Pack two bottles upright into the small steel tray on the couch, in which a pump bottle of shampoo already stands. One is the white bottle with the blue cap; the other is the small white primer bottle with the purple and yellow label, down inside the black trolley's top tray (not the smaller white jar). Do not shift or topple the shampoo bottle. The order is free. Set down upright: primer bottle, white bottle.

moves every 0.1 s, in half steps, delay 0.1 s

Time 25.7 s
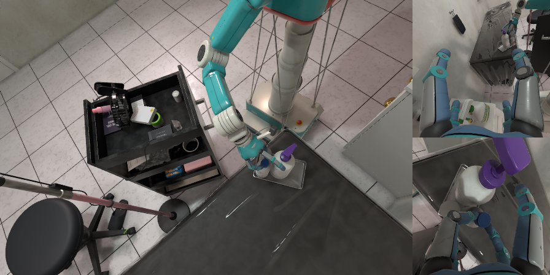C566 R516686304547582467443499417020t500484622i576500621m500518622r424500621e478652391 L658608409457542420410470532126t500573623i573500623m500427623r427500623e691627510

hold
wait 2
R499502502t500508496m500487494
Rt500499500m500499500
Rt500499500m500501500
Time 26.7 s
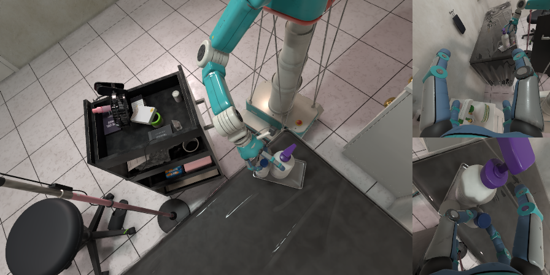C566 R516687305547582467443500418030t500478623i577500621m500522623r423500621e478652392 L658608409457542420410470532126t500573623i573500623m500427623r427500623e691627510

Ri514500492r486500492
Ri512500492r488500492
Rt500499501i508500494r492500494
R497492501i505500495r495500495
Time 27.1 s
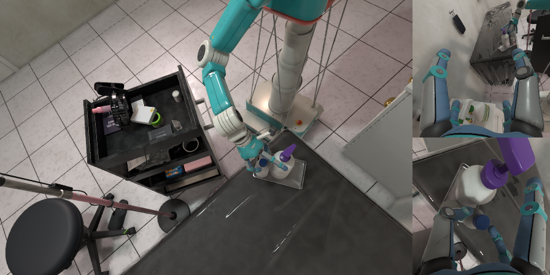C566 R516687305547582467443500418041t500473623i593500612m500527623r407500612e478652392 L658608409457542420410470532126t500573623i573500623m500427623r427500623e691627510

R494484503i503500497r497500497
R488470505i502500498r498500498
R483456506i502500498r498500498
R482442508i502500498r498500498
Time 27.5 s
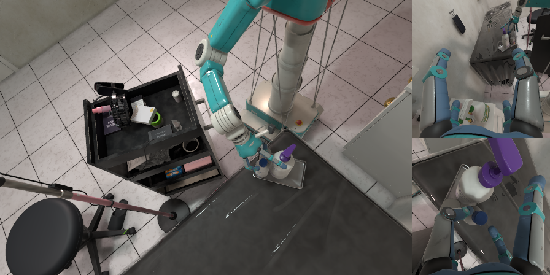C566 R513681305547582467443500418042t500472623i593500611m500527623r407500611e476650392 L658608409457542420410470532126t500573623i573500623m500427623r427500623e691627510

R481432510i502500498r498500498e478480499
R485430510i502500498r498500498e480482495
R488436509i502500498r498500498e481480494
R491448508e482482495
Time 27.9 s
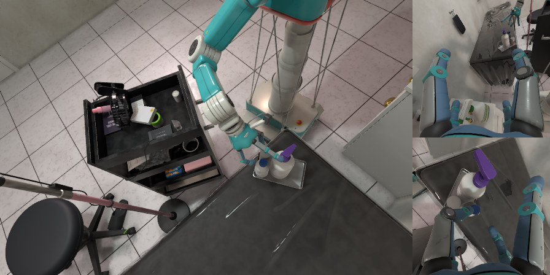C566 R510668307547582467443500418042t500472624i592500612m500528623r408500612e471646391 L658608409457542420410470532126t500573623i573500623m500427623r427500623e691627510

R493462505i505500496r498500498e489488496
R496478502
hold
hold
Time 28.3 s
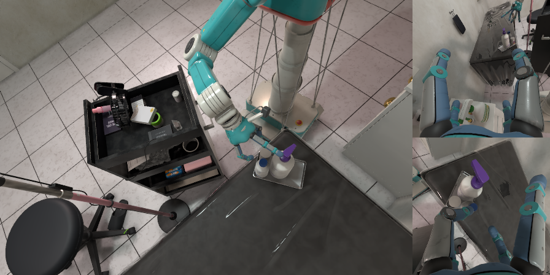C566 R509662308547582467443500418042t500472623i595500610m500528623r410500614e469644390 L658608409457542420410470532126t500573623i573500623m500427623r427500623e691627510

hold
hold
hold
hold
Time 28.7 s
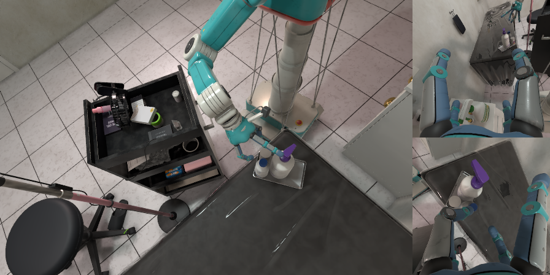C566 R509663308547582467443500418042t500472624i596500609m500528623r410500614e469644390 L658608409457542420410470532126t500573623i573500623m500427623r427500623e691627510

hold
hold
hold
hold
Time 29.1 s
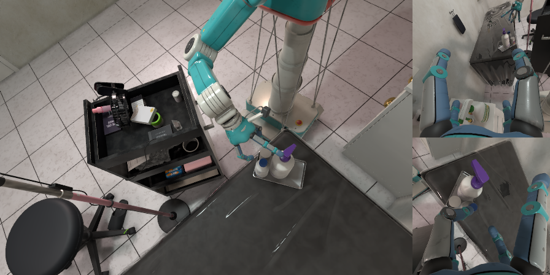C566 R509663308547582467443500418042t500472623i596500609m500528623r410500614e469644390 L658608409457542420410470532126t500573623i573500623m500427623r427500623e691627510

done
